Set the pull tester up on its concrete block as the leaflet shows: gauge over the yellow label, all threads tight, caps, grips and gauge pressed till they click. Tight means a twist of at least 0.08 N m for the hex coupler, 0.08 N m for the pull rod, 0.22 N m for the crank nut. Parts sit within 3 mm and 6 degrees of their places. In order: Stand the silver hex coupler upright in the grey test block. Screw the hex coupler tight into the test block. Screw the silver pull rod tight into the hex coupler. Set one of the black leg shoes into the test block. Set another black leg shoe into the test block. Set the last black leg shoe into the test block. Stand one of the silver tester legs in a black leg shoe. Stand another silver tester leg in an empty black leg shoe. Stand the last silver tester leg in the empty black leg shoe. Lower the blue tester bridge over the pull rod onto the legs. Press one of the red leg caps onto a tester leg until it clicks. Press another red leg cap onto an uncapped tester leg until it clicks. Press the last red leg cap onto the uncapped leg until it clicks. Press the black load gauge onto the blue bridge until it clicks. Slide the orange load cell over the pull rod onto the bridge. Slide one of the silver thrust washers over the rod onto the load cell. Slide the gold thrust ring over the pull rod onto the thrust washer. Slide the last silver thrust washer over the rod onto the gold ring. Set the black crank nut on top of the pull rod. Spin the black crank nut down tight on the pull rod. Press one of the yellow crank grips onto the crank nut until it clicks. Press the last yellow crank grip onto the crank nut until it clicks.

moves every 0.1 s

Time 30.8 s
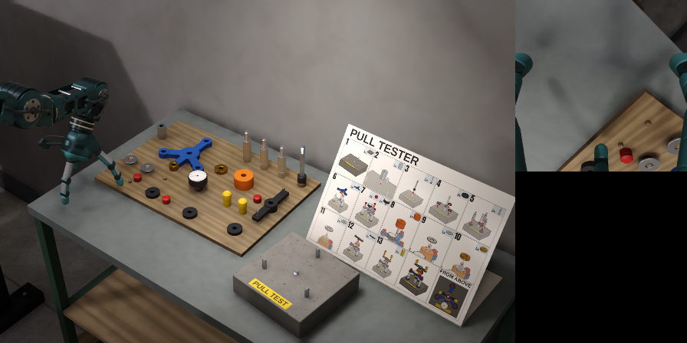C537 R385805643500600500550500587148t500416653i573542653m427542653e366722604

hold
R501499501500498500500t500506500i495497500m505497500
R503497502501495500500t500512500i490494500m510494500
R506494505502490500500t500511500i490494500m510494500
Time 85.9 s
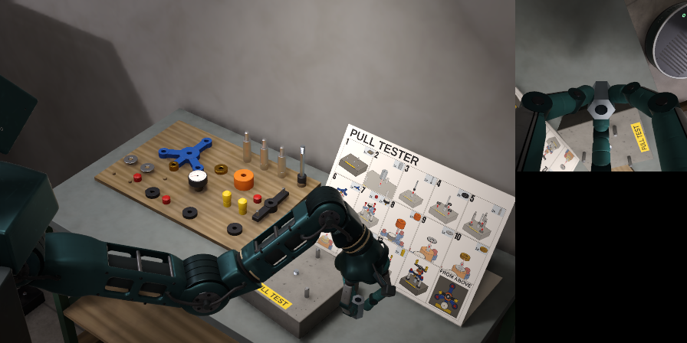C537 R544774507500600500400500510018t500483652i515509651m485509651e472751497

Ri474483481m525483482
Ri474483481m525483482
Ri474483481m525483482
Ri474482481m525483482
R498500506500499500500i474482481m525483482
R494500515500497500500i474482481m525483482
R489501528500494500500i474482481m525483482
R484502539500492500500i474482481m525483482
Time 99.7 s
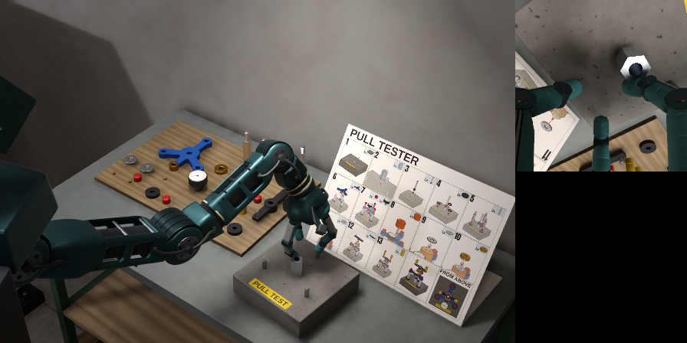C537 R522790566500600500402500522048t500468652i528516652m472516653e457750530

R515501489i499499500
R512502485
R506502483i504502501
R500502483i505503502
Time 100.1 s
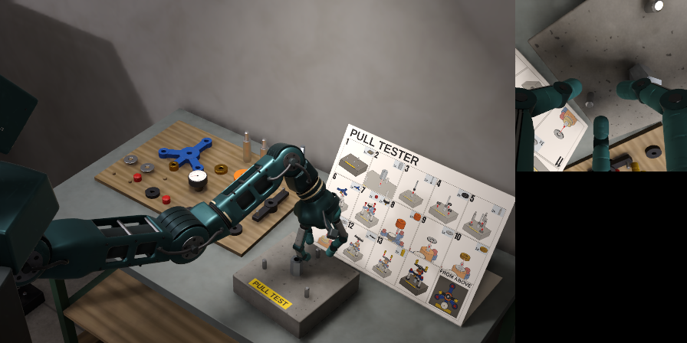C537 R527790562500600500403500522044t500468652i524514651m472516653e459749527

R494502486i506503502
R491502488i507504502
R488502492
R486501495i505503502
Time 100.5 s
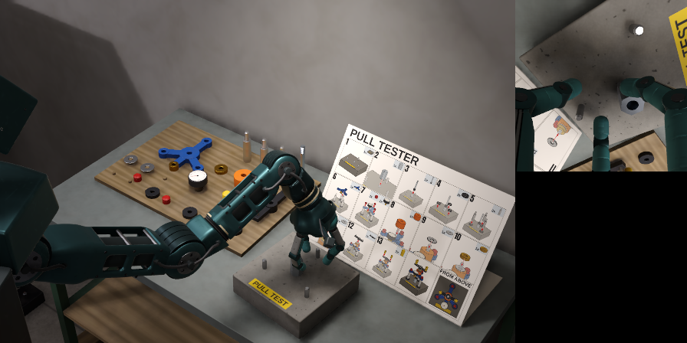C537 R525790556500600500402500522048t500468652i528516653m472516653e457755524

R485500501
R486499505i502501500
R489500507i498499499
R492500510i497498499
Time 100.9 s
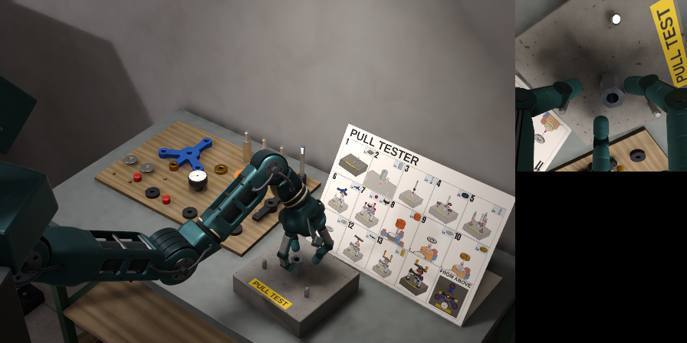C537 R519790557500600500402500522050t500468652i531518653m472516653e454759525

R496500512
R499499513
R503500513
R507500513
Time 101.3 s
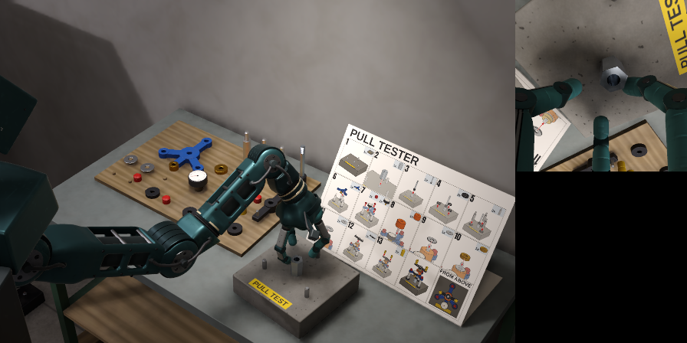C537 R518790563500600500402500522049t500468652i530517653m472516653e454756528

R511500509i498499499
R514500505i497498499
R515500500
R516500495i498499499
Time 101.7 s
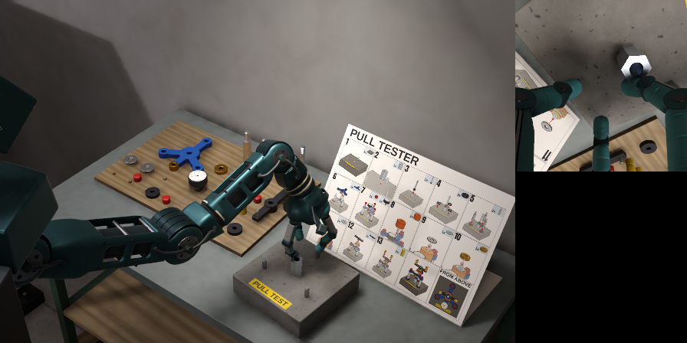C537 R523790566500600500402500522047t500468652i527516652m472516653e457750530

R514501489
R511502485
R506502483i504502502
R501502483i506503502
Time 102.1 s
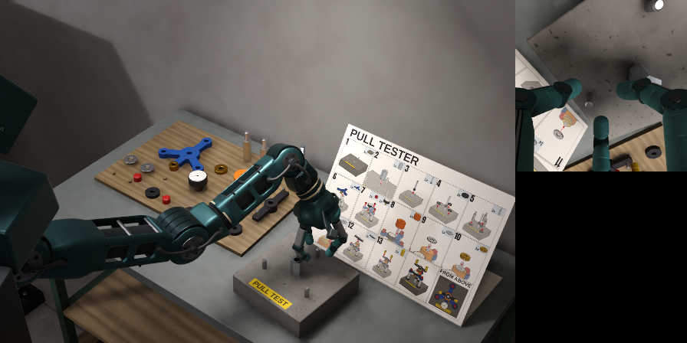C537 R528790561500600500402500522044t500468652i523513651m472516653e459749527

R495502485i506504502
R491502488i507504502
R487502492i507504502
R486501495
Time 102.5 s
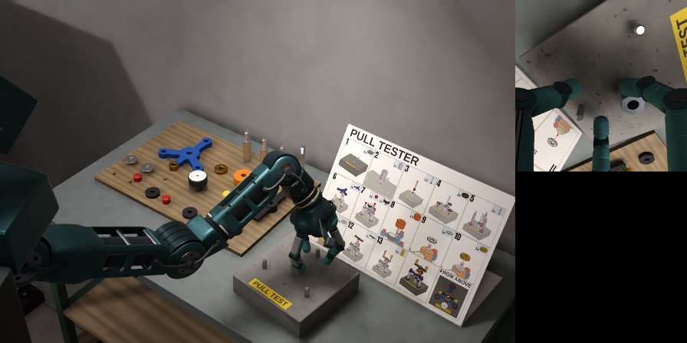C537 R525790556500600500402500522048t500468652i528516653m472516653e457755524

R485500500
R486499504
R489500508i498499500
R492500510i497498499
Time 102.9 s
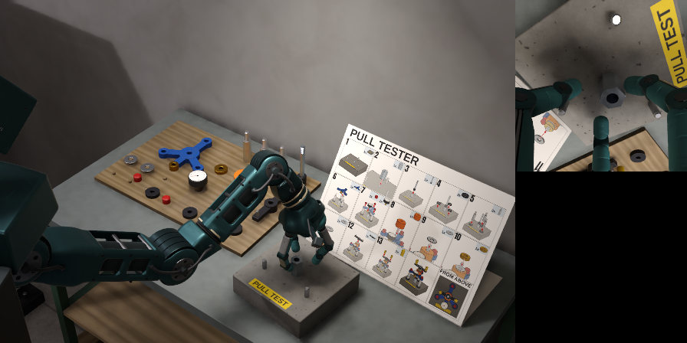C537 R519790557500600500402500522050t500468652i531518653m472516653e454759525

R493500511
R493500511t500501500m501499500
R494501505500495500500t500505500i495497500m505497500
R498502496500487500500
